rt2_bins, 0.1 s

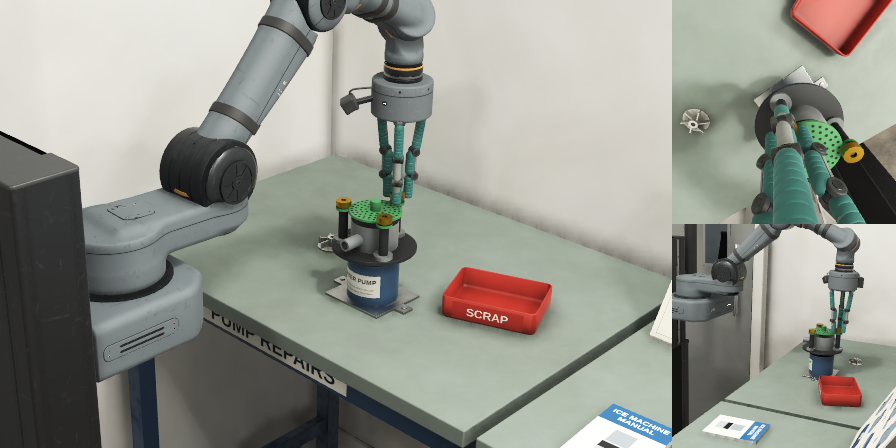R 639 12 180, 0 0 -100, 13 -99 0, 23. Base. Camera -686 -1116 912, 66 63 -42, 70 -72 2

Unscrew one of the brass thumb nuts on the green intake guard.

0 128 128 128 128 128 173 224 128 128 128
